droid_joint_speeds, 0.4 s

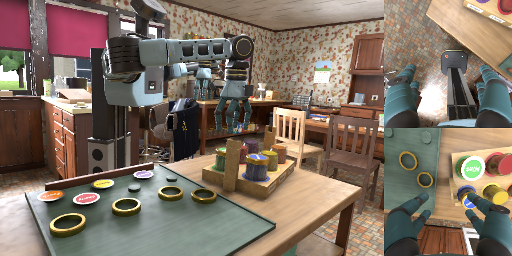R joints 97 59 -88 89 -87 97 146, 513 -325 209, 1 0 -100, 43 90 1, 69, tips 19 -42 131, 19 43 131, -19 43 131, -19 -43 131. L joints 104 43 -80 129 -70 98 -1, 319 102 259, 0 0 -100, 0 -100 0, 112, tips 19 66 131, 19 -66 131, -19 -66 131, -19 66 131. Torso joints 742. Base. Camera 587 -1066 340, -25 95 -19, 96 27 5

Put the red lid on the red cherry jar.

[-0.09, 0.82, 0.03, 0.70, -0.03, -0.06, -0.35, 0.39, 0.000, 0.000, 0.000, 0.000, 0.000, 0.000, 0.000, 0.000, 0.000, 0.000, 0.000, 0.000, 0.00, 0.00, 0.00, 0.00, 0.00, 0.00, 0.00, 0.00, 0.000, 0.000, 0.000, 0.000, 0.000, 0.000, 0.000, 0.000, 0.000, 0.000, 0.000, 0.000, 0.000, 0.000, 0.000, 0.000]
